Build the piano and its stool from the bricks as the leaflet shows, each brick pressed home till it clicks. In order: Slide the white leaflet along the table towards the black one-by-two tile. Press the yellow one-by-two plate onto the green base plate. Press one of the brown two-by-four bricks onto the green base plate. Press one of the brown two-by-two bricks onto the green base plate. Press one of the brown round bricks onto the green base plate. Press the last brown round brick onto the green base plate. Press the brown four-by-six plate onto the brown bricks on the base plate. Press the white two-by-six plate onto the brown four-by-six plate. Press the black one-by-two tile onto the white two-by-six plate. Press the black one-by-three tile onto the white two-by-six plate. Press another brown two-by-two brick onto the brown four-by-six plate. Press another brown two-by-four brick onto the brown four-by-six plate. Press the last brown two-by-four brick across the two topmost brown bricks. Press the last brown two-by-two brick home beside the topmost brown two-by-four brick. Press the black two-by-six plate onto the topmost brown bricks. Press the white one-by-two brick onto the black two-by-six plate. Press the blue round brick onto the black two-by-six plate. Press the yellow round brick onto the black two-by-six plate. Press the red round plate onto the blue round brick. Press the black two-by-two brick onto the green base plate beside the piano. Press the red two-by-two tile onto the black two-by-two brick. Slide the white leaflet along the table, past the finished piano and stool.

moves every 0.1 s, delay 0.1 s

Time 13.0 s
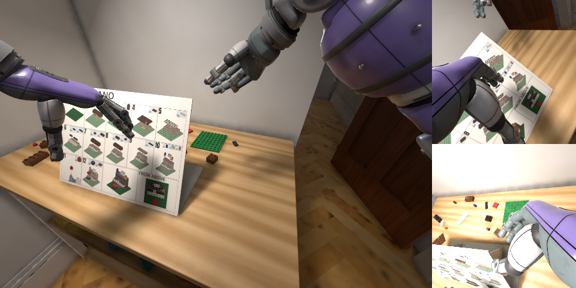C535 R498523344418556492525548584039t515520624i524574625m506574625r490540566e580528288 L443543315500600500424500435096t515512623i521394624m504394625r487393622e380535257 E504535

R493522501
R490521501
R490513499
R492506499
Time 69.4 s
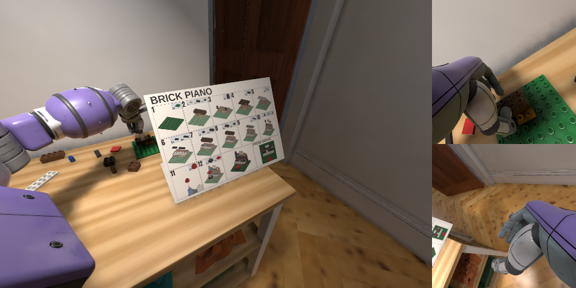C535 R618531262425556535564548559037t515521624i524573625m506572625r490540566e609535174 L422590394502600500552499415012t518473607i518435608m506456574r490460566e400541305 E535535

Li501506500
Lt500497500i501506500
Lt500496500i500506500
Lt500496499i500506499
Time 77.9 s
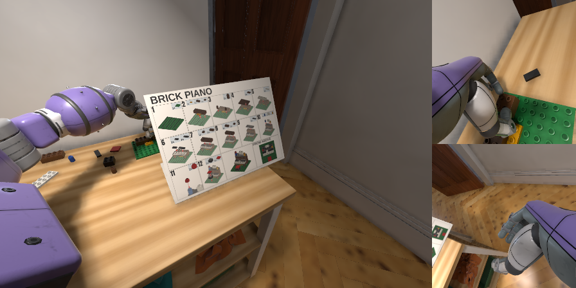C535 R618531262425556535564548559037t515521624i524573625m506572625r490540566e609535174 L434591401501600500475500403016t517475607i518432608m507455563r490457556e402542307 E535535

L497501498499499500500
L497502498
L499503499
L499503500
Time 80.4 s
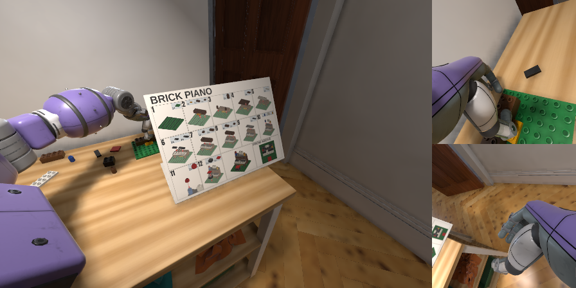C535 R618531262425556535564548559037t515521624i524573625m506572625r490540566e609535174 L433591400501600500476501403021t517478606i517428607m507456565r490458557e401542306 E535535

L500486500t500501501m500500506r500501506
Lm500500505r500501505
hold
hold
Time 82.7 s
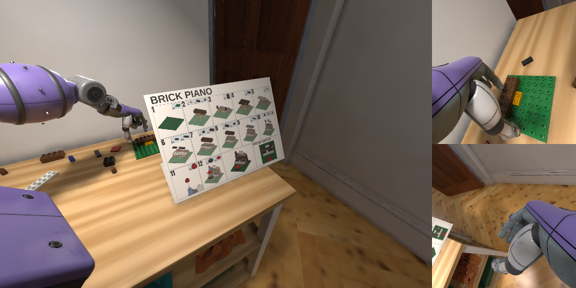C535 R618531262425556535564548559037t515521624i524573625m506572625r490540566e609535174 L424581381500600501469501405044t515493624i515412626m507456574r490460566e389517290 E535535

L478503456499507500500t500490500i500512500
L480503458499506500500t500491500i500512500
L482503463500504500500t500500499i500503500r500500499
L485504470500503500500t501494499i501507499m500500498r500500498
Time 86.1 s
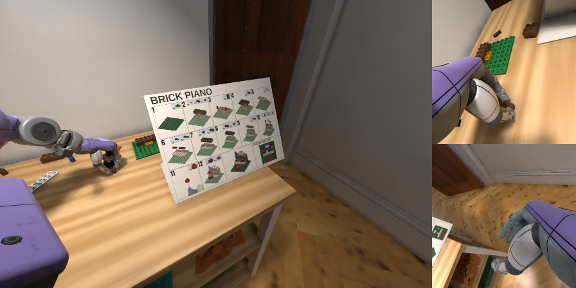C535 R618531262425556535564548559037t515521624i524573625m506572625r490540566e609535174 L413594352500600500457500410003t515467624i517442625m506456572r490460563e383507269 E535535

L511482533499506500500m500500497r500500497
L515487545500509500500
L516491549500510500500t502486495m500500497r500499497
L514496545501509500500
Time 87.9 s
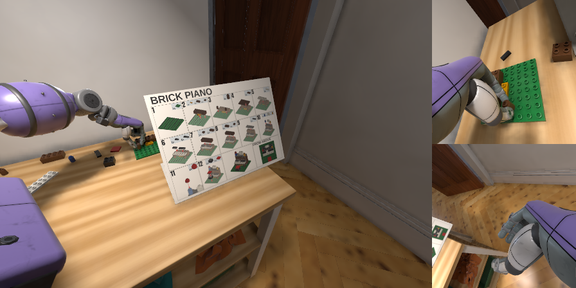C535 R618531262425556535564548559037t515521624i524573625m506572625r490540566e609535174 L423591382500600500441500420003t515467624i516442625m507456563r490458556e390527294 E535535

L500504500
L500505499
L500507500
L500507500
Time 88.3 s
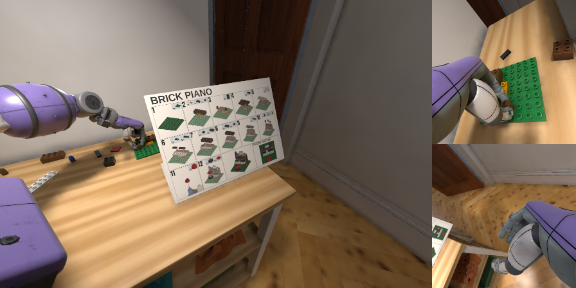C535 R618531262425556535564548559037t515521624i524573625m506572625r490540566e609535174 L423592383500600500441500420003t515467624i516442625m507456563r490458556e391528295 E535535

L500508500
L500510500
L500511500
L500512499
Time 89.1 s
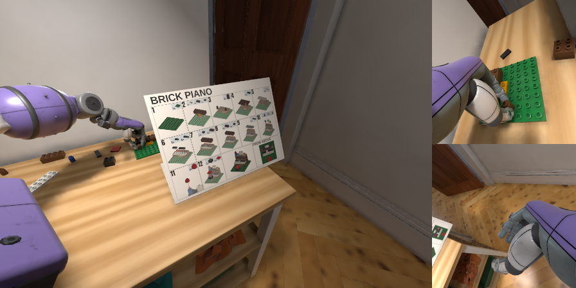C535 R618531262425556535564548559037t515521624i524573625m506572625r490540566e609535174 L423593383501600501441501419003t515468624i516443625m507456563r490458556e391528295 E535535

hold
hold
L500502499499501500500t501486496m500499500r500499499
L500501499t500493498i501507498
L500500500500500500500t500501500i500501500m500501500r500501500
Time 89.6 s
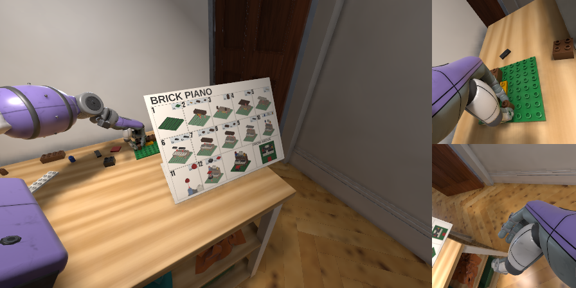C535 R618531262425556535564548559037t515521624i524573625m506572625r490540566e609535174 L423593383501600500440501420004t515468624i516443625m507455563r490457556e391528295 E535535

Lt500501500i500499500m500501500r500501501
L499499500t500501500i500498500
L499497500t500502500i500498500
L499494500t500503500i499497500
L495489497500498500500t500506500i499492500m500500504r500501504
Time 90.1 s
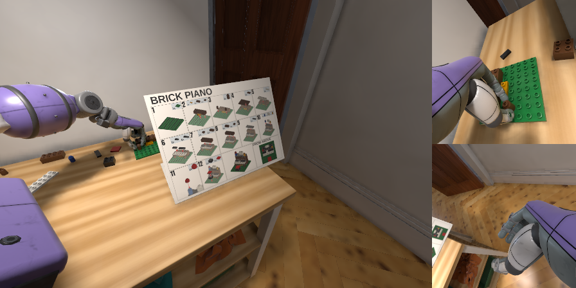C535 R618531262425556535564548559037t515521624i524573625m506572625r490540566e609535174 L423592383501600500440501420008t515471624i516440625m507456563r490458556e391528295 E535535

L486485494499496500500t500504500r500501505
L470487489499492500500m500500508r500502506
L457491485500488500500i500498500m500500505r500501505
L449495482500484500500r500500504
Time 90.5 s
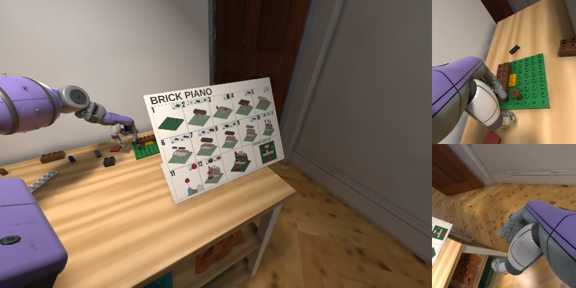C535 R618531262425556535564548559037t515521624i524573625m506572625r490540566e609535174 L413587379501600500448500414016t515475624i515432625m507457569r490460562e388523290 E535535

L448497482500482500500m500500502
L448498482500480500500
L448499482500478500500m499500502r500500501
L448499482500477501500m499500502
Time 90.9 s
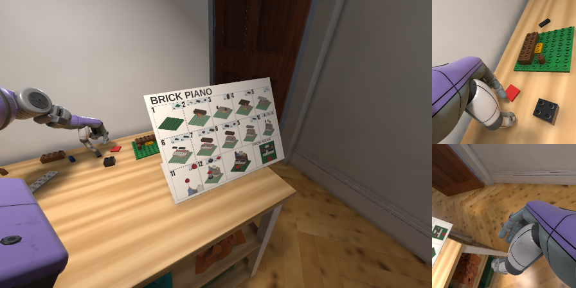C535 R618531262425556535564548559037t515521624i524573625m506572625r490540566e609535174 L391585371501600500475500403016t515475624i515431625m507457572r490459565e385515280 E535535

L447498482500476501500m500500502
L448498483499476500500
L448498482499476500500
L447498482500476501500
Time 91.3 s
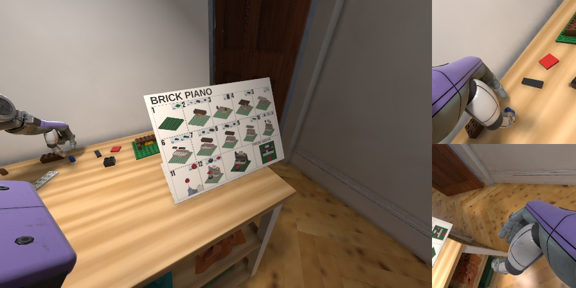C535 R618531262425556535564548559037t515521624i524573625m506572625r490540566e609535174 L367585364501600500511499401016t515475624i515431625m507457574r490460566e384508274 E535535

L448498482500477501500
L449499482500478501500
L448499483500479501500
L448498483500481500500
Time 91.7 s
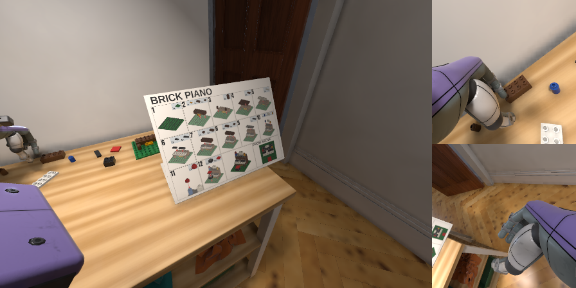C535 R618531262425556535564548559037t515521624i524573625m506572625r490540566e609535174 L344584356500600500544500410016t515475624i515431625m507457574r490460566e385506273 E535535

L451498483500484500500
L458500485500487501500
L465502488499490501500
L476506492499494501500
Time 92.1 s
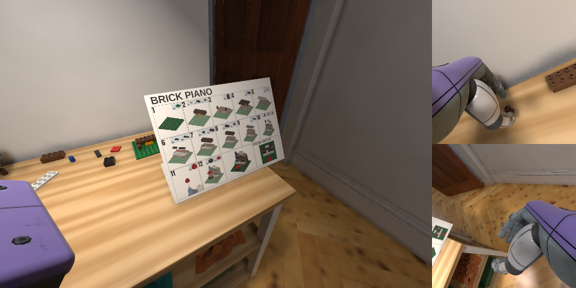C535 R618531262425556535564548559037t515521624i524573625m506572625r490540566e609535174 L324583349501600500564500423016t515475624i515431625m507457574r490460566e383512274 E535535

L488511496
L494509499
hold
hold
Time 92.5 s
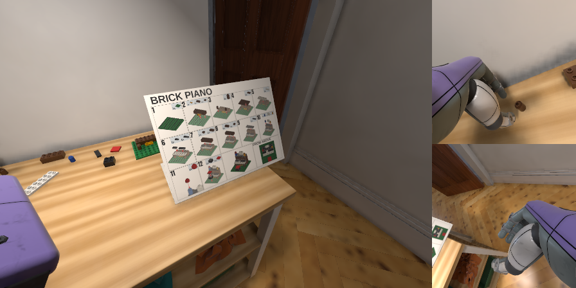C535 R618531262425556535564548559037t515521624i524573625m506572625r490540566e609535174 L319587347500600500566500425016t515475624i515431625m507457574r490460566e383518276 E535535

hold
hold
L504508504500499500500
L507516508
L505517507
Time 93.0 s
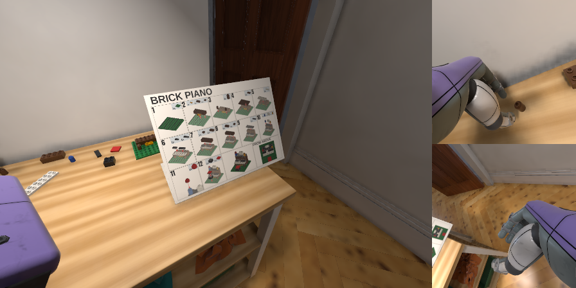C535 R618531262425556535564548559037t515521624i524573625m506572625r490540566e609535174 L319588348500600500567500426016t515475624i515431625m507457574r490460566e383518277 E535535

L501513502
L500508500
hold
hold
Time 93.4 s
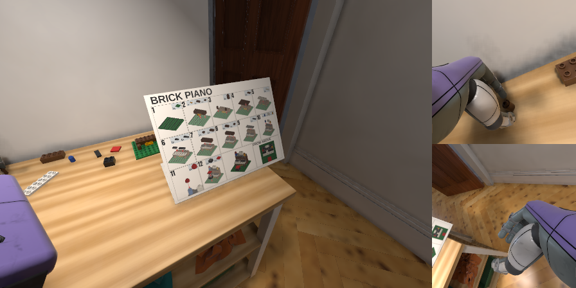C535 R618531262425556535564548559037t515521624i524573625m506572625r490540566e609535174 L321594350500600500567500426016t515475624i515431625m507457574r490460566e383521279 E535535

hold
Lt500496500i500505500
hold
Li500505500
Lt500497501i500505500
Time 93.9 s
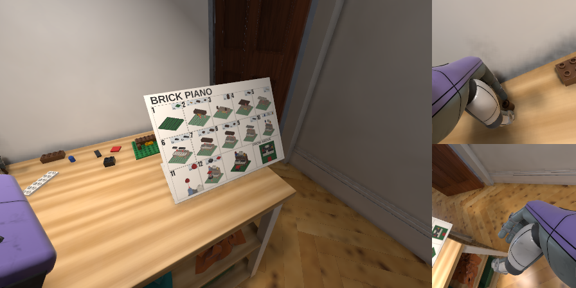C535 R618531262425556535564548559037t515521624i524573625m506572625r490540566e609535174 L321594350500600500567500426011t515472624i515435625m507457574r490460566e383521279 E535535

Li500505500
Lt500496500i501505500
Lt500494500i501505500
Lt500494500
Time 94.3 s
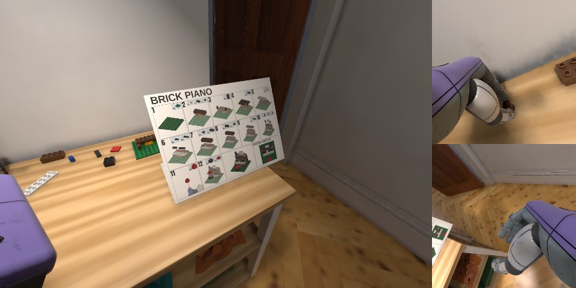C535 R618531262425556535564548559037t515521624i524573625m506572625r490540566e609535174 L321594350500600500567500426005t515469625i516440626m507457574r490460566e383521279 E535535

Lt501495498i501506498r500500499
Lt501489496i501512495m500500497r500500497
Lt502484494i503516493
Li503515494m500500497r500500497
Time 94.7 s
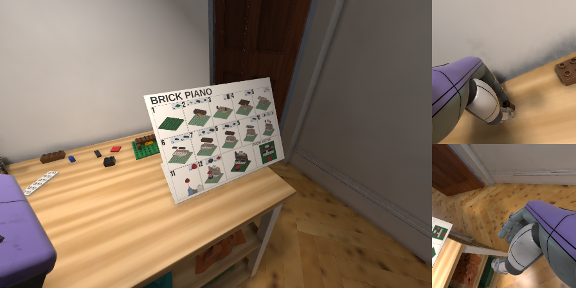C535 R618531262425556535564548559037t515521624i524573625m506572625r490540566e609535174 L321594350500600500567500426003t515468624i516442625m507457572r490459564e383521279 E535535

L503494500t502483495m500500497r500500497
L508482501500501501500m500500497
L520477505500503501500t502484495m500500497r500500497
L536483512500506500500e508467498
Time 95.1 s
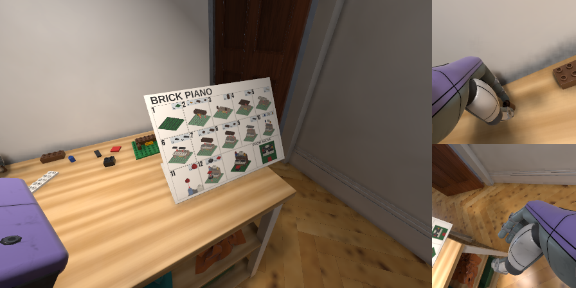C535 R618531262425556535564548559037t515521624i524573625m506572625r490540566e609535174 L322590350500600500567500425003t515467624i517442625m507456569r490459561e383517278 E535535

L546492517500508500500m500500497r500499497
L550497518500510500500
L552498519500511499500m500500497r500499498
L551499519500512499500
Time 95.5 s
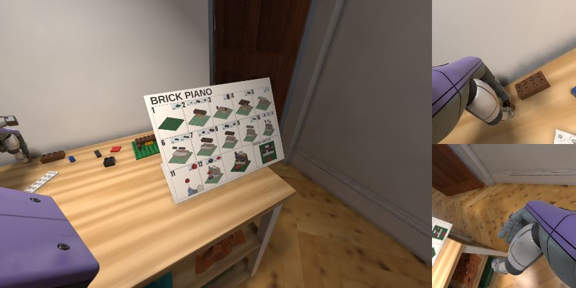C535 R618532262425556535564548559037t515521624i524573625m506572625r490540566e609535174 L343586357499600500556500417003t515467624i517442625m507456565r490459558e388504278 E535535

L551499519500513499500
L550498519500514499500m500499499r500499499
L550498519500514500500
L550498518500515500500
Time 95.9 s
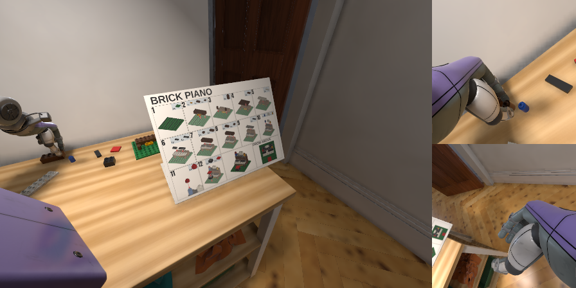C535 R618531262425556535564548559037t515521624i524573625m506572625r490540566e609535174 L365585365499600500538500408003t515467624i517442625m507456563r490458556e392498282 E535535

L552499519500515499500
L550499519500515499500e507499510
L550499518500515499500
L551498519500515499500
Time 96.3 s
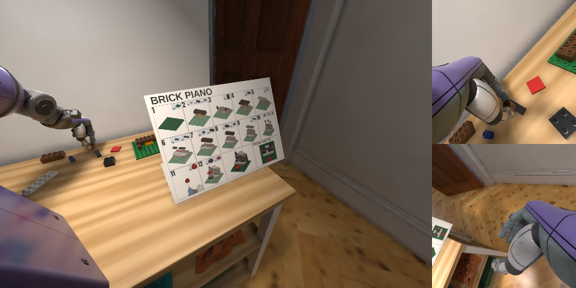C535 R618531262425556535564548559037t515521624i524573625m506572625r490540566e609535174 L388584374499600500516500401003t515467624i517442625m507455563r490457556e396496286 E535535

L551498519501514499500
L549498518501513500500
L551499519500513500500
L551498519500512499500
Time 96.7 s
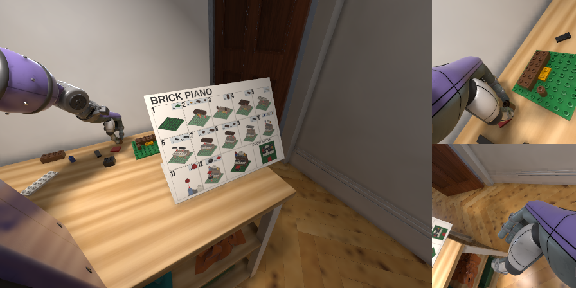C535 R618531262425556535564548559037t515521624i524573625m506572625r490540566e609535174 L410583382499600500495500400003t515467624i517442625m507455563r490457556e399498292 E535535

L549499519500511499500e510512520
L547499518501510500500
L542503515501507500500t503484495
L535508513500505499500
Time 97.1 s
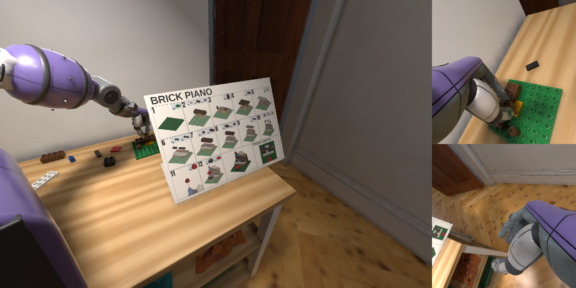C535 R618531262425556535564548559037t515521624i524573625m506572625r490540566e609535174 L431583390499600500480500402003t515467624i517442625m507455563r490457556e403503301 E535535

L524513509500504499500
L511516505
L504513502
hold
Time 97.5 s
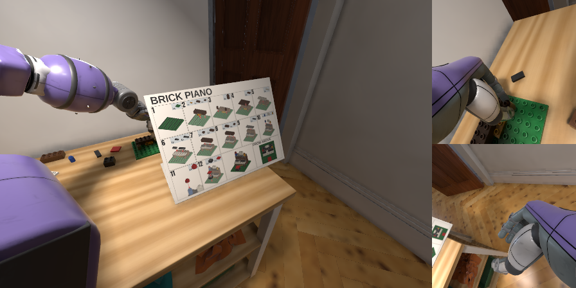C535 R618531262425556535564548559037t515521624i524573625m506572625r490540566e609535174 L440589393499600500475500403003t516467624i517442625m507455563r490457556e408507307 E535535

L500501500
hold
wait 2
L499502500
L499504500
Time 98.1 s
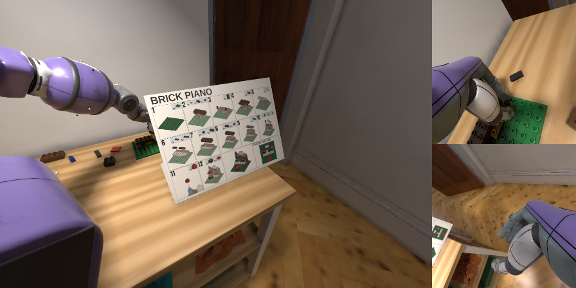C535 R618531262425556535564548559037t515521624i524573625m506572625r490540566e609535174 L440590393500600500475500403003t516467624i517442625m507455563r490457556e409507308 E535535

L499504500
L499504501
L499504502
L500504501
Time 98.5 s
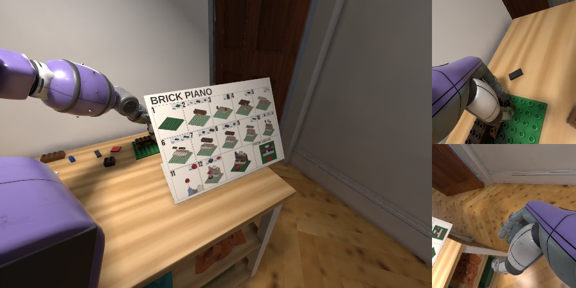C535 R618531262425556535564548559037t515521624i524573625m506572625r490540566e609535174 L440591393499600500475500403003t516467624i517443625m507455563r490457556e409508309 E535535

L500505500
L500507499
L500507500
L499508500
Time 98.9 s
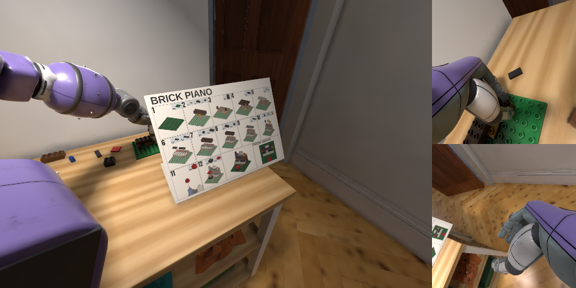C535 R618531262425556535564548559037t515521624i524573625m506572625r490540566e609535174 L440593393500600501475501403003t516468624i517443625m507455563r490457556e409509309 E535535

L499510499
L499512499
L499512499t503483494i501513495
Lt501484495i502514495
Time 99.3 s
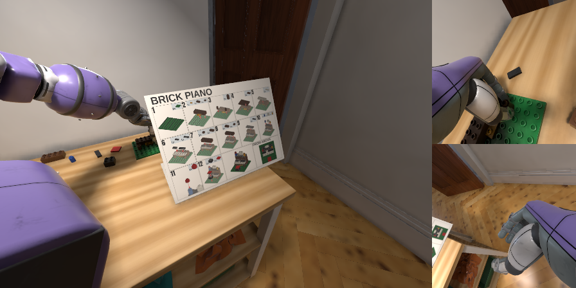C535 R618531262425556535564548559037t515521624i524573625m506572625r490540566e609535175 L440594394500600501475501403003t516468624i517443625m507455563r490457556e409510310 E535535

L499501500
hold
hold
hold
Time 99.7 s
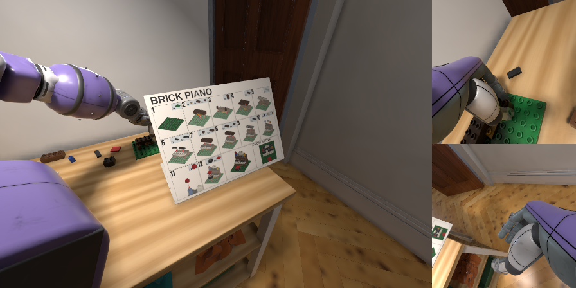C535 R618531262425556535564548559037t515521624i524573625m506572625r490540566e609535174 L440594393500600500475500403004t515468624i517443625m507455563r490457556e409510309 E535535

hold
L500502500500500500500
L500501499t500492498i500508498
L500500500t500499500i500500501
Lt500501500i500499500
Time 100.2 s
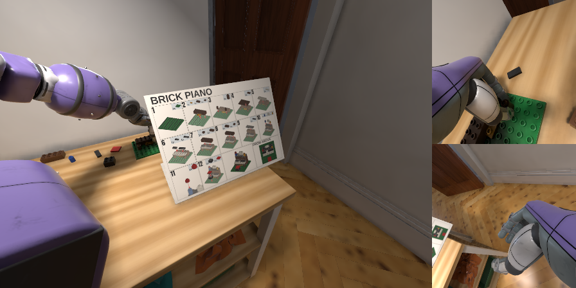C535 R618531262425556535564548559037t515521624i524573625m506572625r490540566e609535174 L440593393500600501476501403004t515468624i517442626m507455563r490457556e409509309 E535535

L499500500t500501500i500499499
L499498500t500502500i500498499
L500496500t500503500i500497500
L501490500t500505500i500497500
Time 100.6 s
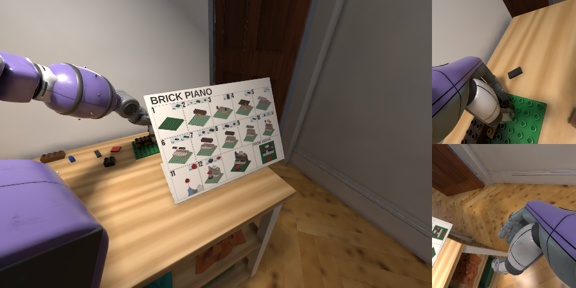C535 R618531262425556535564548559037t515521624i524573625m506572625r490540566e609535174 L440593393500600501476500403007t515470625i517440625m507455563r490457556e409509309 E535535

L500481500t500503500i500497500m500500501r500500501
L500481500t500500499i499497500m500501505r500501505
L500491499t500498500m500500506r500503506
L500498500i499498500m500500506r500502507
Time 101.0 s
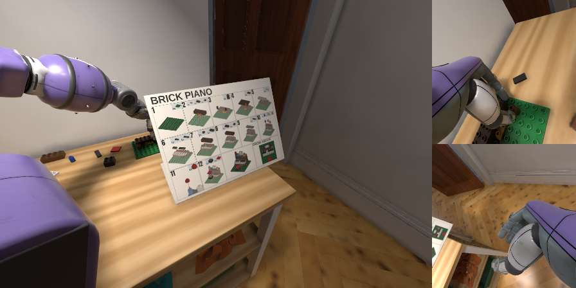C535 R618531262425556535564548559037t515521624i524573625m506572625r490540566e609535174 L440587393500600501476501403011t515473624i517436625m507456566r490458559e407508307 E535535

Li499499500m499500505r500501505
Lm500501504
Lt500501500i499498500m500501502
Lt500510502i499488502
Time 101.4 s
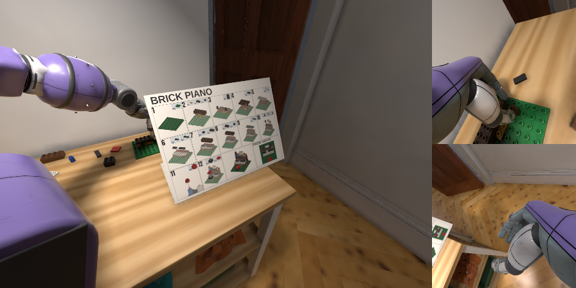C535 R618531262425556535564548559037t515521624i524573625m506572625r490540566e609535174 L440586393500600500475500403011t515472624i516435625m506456572r490460565e407507307 E535535

Lt499524502i499474502m500500501
Lt500534499i500466498r500500501
Lt500530497i501473496
hold
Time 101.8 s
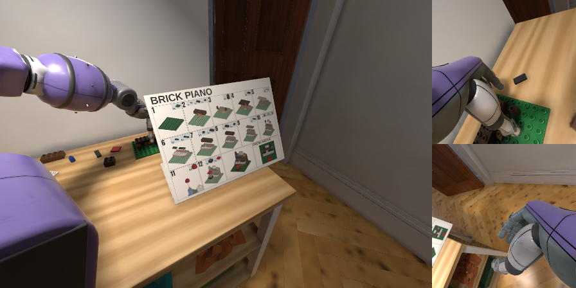C535 R618531262425556535564548559037t515521624i524573625m506572625r490540566e609535174 L440586393500600501475500403055t515500626i515404626m507457574r490460566e407507307 E535535

hold
Lm500500501
hold
Le497504499
Le490514497
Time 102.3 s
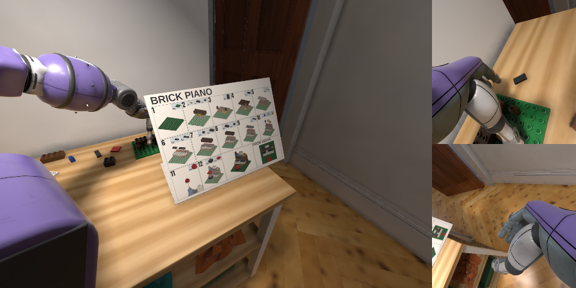C535 R618531262425556535564548559037t515521624i524573625m506572625r490540566e609535174 L440586393500600501475500403071t515512623i515394624m507457574r490460566e407507307 E535535

Le486522496
L500500500e486526496
Le488526496
Le491523497
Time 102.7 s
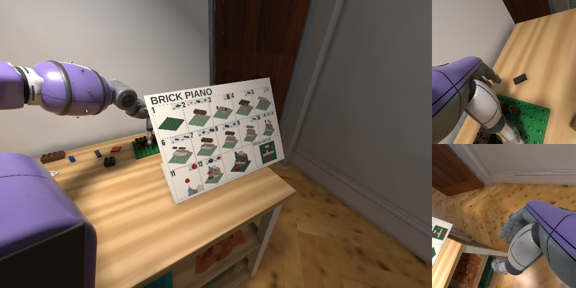C535 R618531262425556535564548559037t515521624i524573625m506572625r490540566e609535174 L440586393500600501475500403071t515512623i515394624m507457574r490460566e402516306 E535535

Le493520497
hold
hold
hold
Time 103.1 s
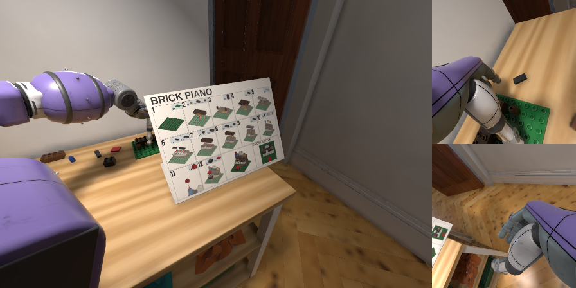C535 R618531262425556535564548559037t515521624i524573625m506572625r490540566e609535174 L440586393500600500476500403071t515512623i515394624m507457574r490460566e399524305 E535535

hold
L490496489499498500500t500493501i500503501
L482491477499496500500t500487502i499508502e478565476
L478487469500495499500t500486500i499511502e484580471
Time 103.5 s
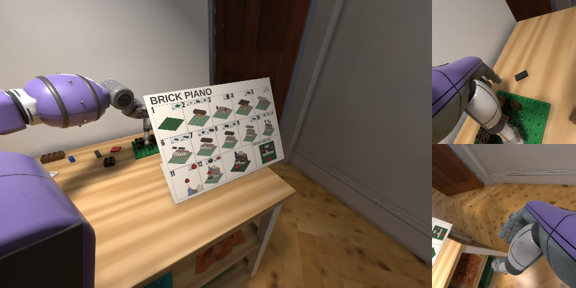C535 R618532262425556535564548559037t515521624i524573625m506572625r490540566e609535174 L437585390500600500477500403066t515508624i515396624m507457575r490460566e397528302 E535535

L469483464500494500500t500488495i500512500
L466481461500493500500t500489489i500511495
L465483459499493500500t501489484i500510490
L464485458499493499500t501491487i501511483
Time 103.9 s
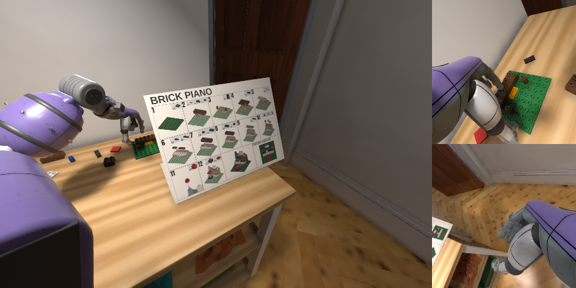C535 R618531262425556535564548559037t515521624i524573625m506572625r490540566e609535174 L426578377501600501485501401043t515492619i515411624m507457575r490460566e392557289 E535535

L464486458499493500500t501489492i501510487
L464488457498493500500t500497497i501510493
L464490457498493500500t500496499i500503498
L465492458498493500500i500501500
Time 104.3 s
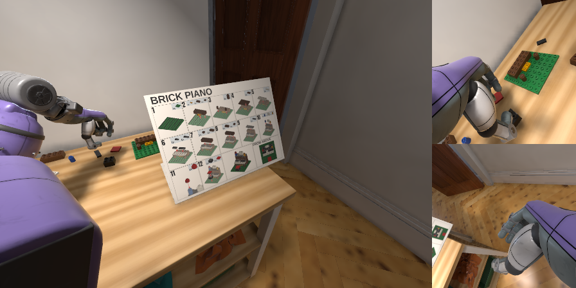C535 R618531262425556535564548559037t515521624i524573625m506572625r490540566e609535174 L409572356503600501497501400024t516480606i516426608m507457575r490460566e391568277 E535535

L464494458498493500500i500502499m500500499r500500499e495506470
L464496458498493500500t500501500i500502500m500499500r501500500e488496461
L464497457498493500500i500501500r501500500e486489454
L465498458498492500500t501497499i501504499m500500499r500500499e490490454
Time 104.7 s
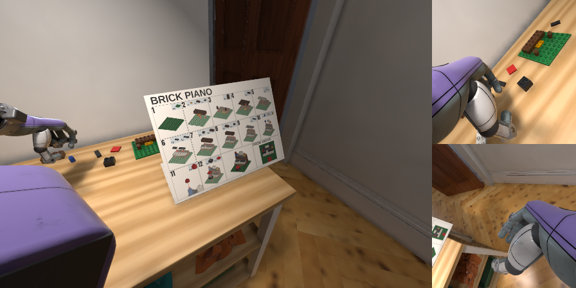C535 R618531262425556535564548559037t515521624i524573625m506572625r490540566e609535174 L393570338503600499509499400022t516479606i517428607m507456574r491460566e389572263 E535535

L464500458499492500500t500499500i500501500m499500500r499500500e494490453
L464503459499492500500t500496499i500504499m500500498r499500499e500497457
L466506459499491500500t500500501i500499501m500500501r500500501
L466510459499491501500m500500501
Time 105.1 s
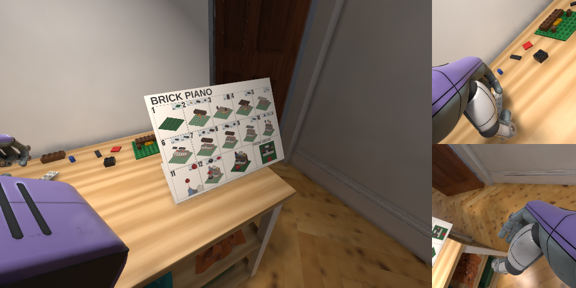C535 R618532262425556535564548559037t515521624i524573625m506572625r490540566e609535174 L377570320504600498521498402018t517477606i517431607m506456573r490460565e386569243 E535535

L466513460499490501500
L467516460500490501500
L468519460500490501500
L470521463500490502500
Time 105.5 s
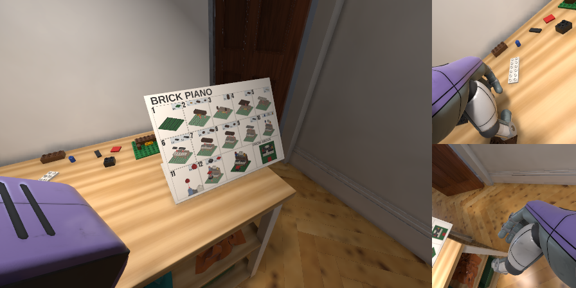C535 R618532262425556535564548559037t515521624i524573625m506572625r490540566e609535174 L363577301503600499535498406019t517477607i517429608m506456574r490460566e392573228 E535535

L471523465500490502500
L475523471500492501500
L479523476500493501500e514511490
L485520482500494501500e513512495
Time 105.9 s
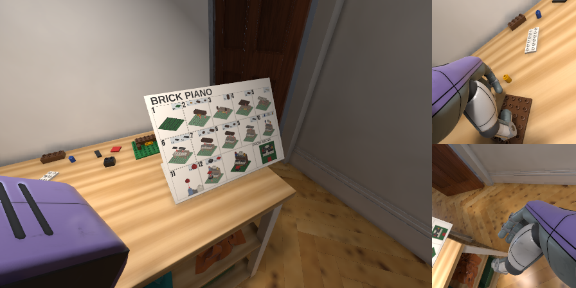C535 R618532262425556535564548559037t515521624i524573625m506572625r490540566e609535174 L350587287501600499548499412019t517477607i517429608m506456574r490460566e399577219 E535535

L490516488500496501500e510512501
L495509494e506508503
hold
hold
